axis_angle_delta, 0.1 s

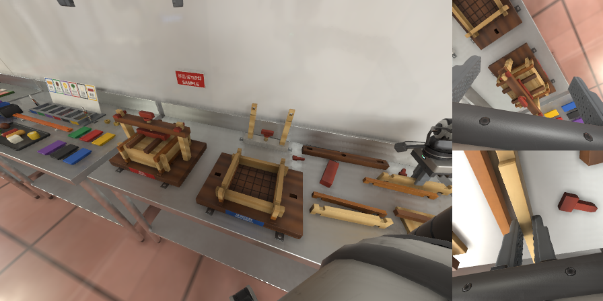R 139 -797 40, -16 -17 -97, 74 -67 0, 13. L 402 -38 504, 0 0 -100, 0 100 0, 110. Base. Head -25 42. Camera 116 -35 489, 67 -32 -67, -42 -91 0

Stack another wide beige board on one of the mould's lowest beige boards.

right position: 0.5 0.7 1.9; rotation: -0.93 -0.33 -0.16 0.1; gripper: 0.0
left position: 0.0 0.0 0.0
base: 0.0 0.0 0.0
